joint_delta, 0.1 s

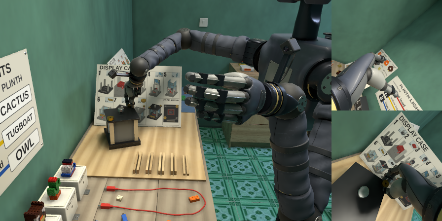R joints 97 45 -109 92 65 -99 128, 573 -345 151, 0 0 -100, 15 -99 0, 15, tips 9 31 123, 24 61 125, 6 62 125, -10 41 57, -22 41 52. L joints 24 19 16 140 -1 -65 95, 516 364 482, 95 -28 14, -25 -95 -22, 96, tips 15 12 123, 21 -106 124, 4 -106 125, -13 -107 122, -28 -104 102. Torso joints 696. Base. Camera 643 765 608, -19 -90 -40, -98 19 3

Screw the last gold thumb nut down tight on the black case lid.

R487477514456531461559485t512523492i497488497m500490496r500501499l500500500 L499499500500499501500500
